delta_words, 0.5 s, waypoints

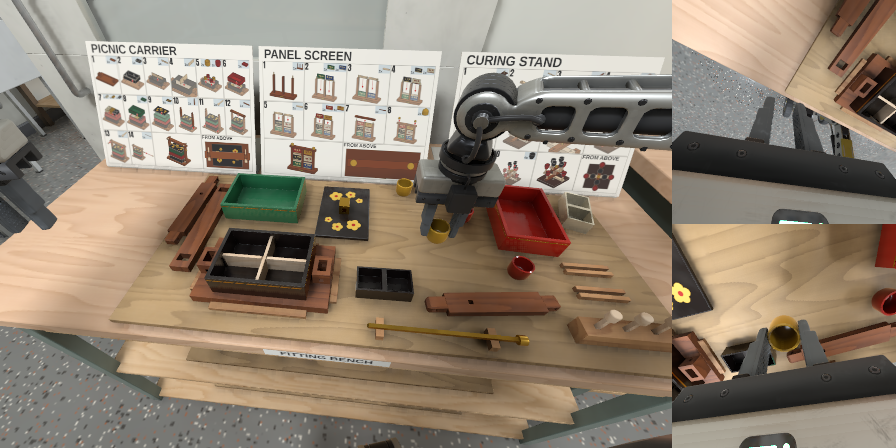R 175 351 328, 0 100 1, 99 0 -10, 35. L -395 256 255, 0 100 -1, 98 0 18, 24. Base. Head -10 46. Camera 450, 0 72 69, 100 0 0

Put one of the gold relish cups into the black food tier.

R left 200 up 6 near 10 tipaway 0 close 2 L right 0 tipaway 0 B500500500 E500500
